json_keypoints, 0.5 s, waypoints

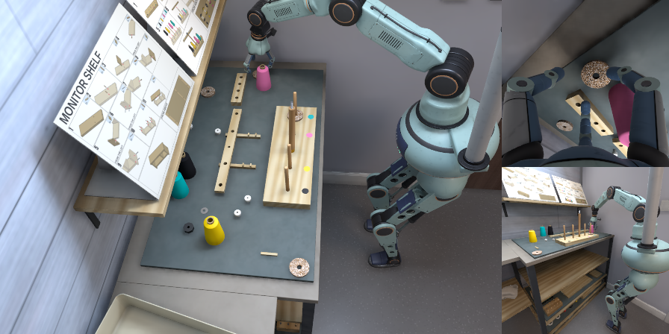R 604 -322 920, 12 -10 -99, -34 93 -14, 72, tips 0 -44 146, 38 22 146, -38 22 147. Base. Camera 463 1076 2053, 9 -61 -79, -100 -6 -8
{"arm": {"points": [589.4, -309.7, 1038.0, 620.0, -364.2, 925.8, 588.5, -278.8, 913.3], "thumb": [0.0, -43.7, 146.4], "index": [38.2, 22.0, 146.5], "middle": [-38.0, 22.3, 146.6]}, "base": [0.0, 0.0, 0.000]}

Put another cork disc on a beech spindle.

{"arm": {"points": [593.7, -316.0, 1036.1, 617.7, -356.1, 916.4, 571.6, -276.5, 915.8], "thumb": [0.0, -43.5, 146.3], "index": [38.2, 22.4, 146.4], "middle": [-37.6, 22.2, 146.5]}}
